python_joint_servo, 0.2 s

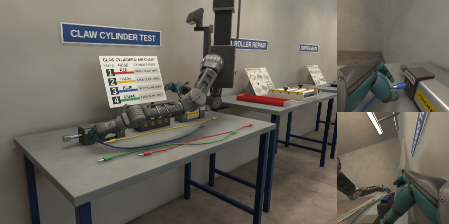R joints -1 15 -34 126 80 -49 -12, 300 118 170, -34 85 -41, 60 53 60, 96, tips 15 -12 123, 21 106 124, 4 106 125, -13 107 122. L joints 11 52 31 46 81 -40 -6, 496 830 46, 64 -24 -73, -53 -82 -20, 17, tips 15 -25 124, 15 -69 125, 6 -44 74, -10 -40 66. Torso joints 313. Base. Camera -112 1824 413, 25 -94 -21, -97 -26 1
right.servo_j([-0.009, 0.257, -0.598, 2.198, 1.398, -0.848, -0.212])
right.gripper.move(0.096)
right.move_thumb(0.015, -0.012, 0.123)
right.move_index(0.021, 0.106, 0.124)
right.move_middle(0.004, 0.106, 0.125)
right.move_ring(-0.013, 0.107, 0.122)
left.servo_j([0.189, 0.914, 0.538, 0.795, 1.407, -0.694, -0.105])
left.gripper.move(0.017)
left.move_thumb(0.015, -0.025, 0.124)
left.move_index(0.015, -0.069, 0.125)
left.move_middle(0.006, -0.044, 0.074)
left.move_ring(-0.010, -0.040, 0.066)
torso.move(0.313)
base.move(0.000, 0.000, 0.000)

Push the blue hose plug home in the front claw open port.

left.servo_j([0.192, 0.913, 0.538, 0.792, 1.408, -0.693, -0.108])
left.gripper.move(0.015)
left.move_thumb(0.015, -0.027, 0.124)
left.move_index(0.015, -0.067, 0.125)
